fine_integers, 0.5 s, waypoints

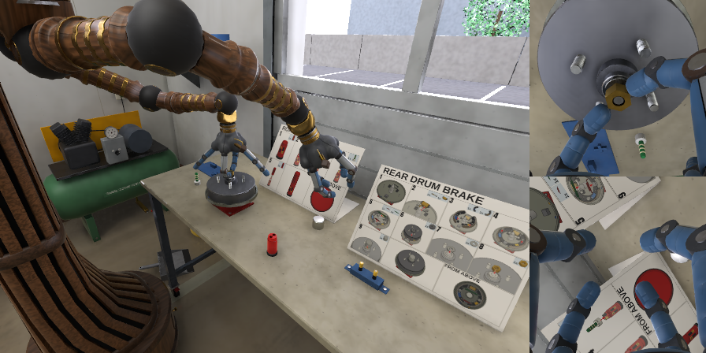R 663 -727 222, 42 -35 -84, 1 93 -38, 68, tips 0 -44 179, 44 0 178, 0 44 179, -43 0 178. L 545 -319 144, 0 0 -100, -82 -57 0, 30, tips 0 25 163, 146 0 157, 0 -25 162, -146 0 157. Base. Camera -39 -1125 653, 61 64 -47, 72 -69 0
66331,-72695,22156,-977,26636,-5232,6799,0,-4389,17864,4392,7,17846,-5,4370,17897,-4325,29,17845,54519,-31929,14377,-27830,14548,20,3030,0,2500,16254,14612,-6,15726,-26,-2490,16228,-14604,0,15733,0,0,0

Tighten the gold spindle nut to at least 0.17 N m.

66318,-72711,22160,-976,26634,-5230,6814,0,-4331,17857,4404,8,17840,-5,4384,17892,-4337,29,17840,54463,-31972,14334,-30245,8562,-78,2064,0,2001,16254,14618,-6,15720,-26,-1939,16240,-14557,0,15780,-5,7,-1
